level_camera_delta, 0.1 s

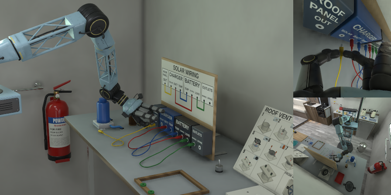R 26 712 2200, 77 62 -16, 34 -60 -72, 6, tips 0 -18 158, 30 117 164, 0 12 160, -30 121 161. Camera 780, 0 25 97, 100 0 0

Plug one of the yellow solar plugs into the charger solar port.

R509500504497504506494t500509494i500504497m500486492r500501499
